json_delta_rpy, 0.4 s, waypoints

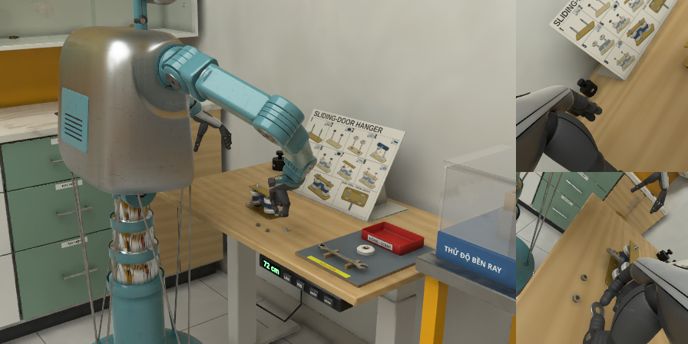R 326 -285 61, 1 1 -100, 28 96 1, 7, tips 17 30 106, 18 61 108, 7 44 67. L 417 199 143, 0 0 -100, -93 36 0, 96, tips 15 12 123, 21 -106 124, 4 -106 125. Base. Camera -779 -1623 749, 58 76 -31, 79 -61 0

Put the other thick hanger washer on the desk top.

{"right": {"position": {"x": -1.6, "y": -2.5, "z": -61.6}, "rotation": {"roll": -0.2, "pitch": 0.1, "yaw": 0.1}, "grip": 0.04, "thumb": {"thumb_x": 0.0, "thumb_y": 2.0, "thumb_z": -1.0}, "index": {"index_x": 1.0, "index_y": -4.0, "index_z": -2.0}, "middle": {"middle_x": 0.0, "middle_y": -0.1, "middle_z": -0.6}}, "left": {"position": {"x": 0.1, "y": 0.0, "z": -0.2}}, "base": {"forward": -0.1, "left": 0.0, "turn_left": 0.0}}
